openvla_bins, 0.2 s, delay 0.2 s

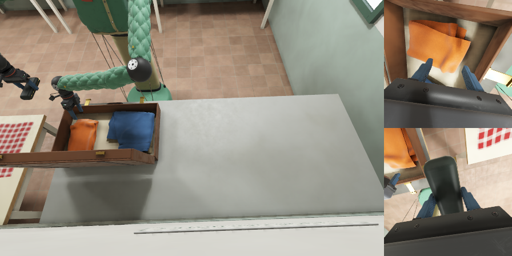R -948 -233 1047, 2 44 90, -100 3 1, 60. L -724 -90 1136, 3 75 66, -3 -66 75, 72. Base. Camera 1894, -2 -43 -90

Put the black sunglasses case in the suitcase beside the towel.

128 128 128 128 128 128 115 143 122 104 150 128 128 166 128 128 128
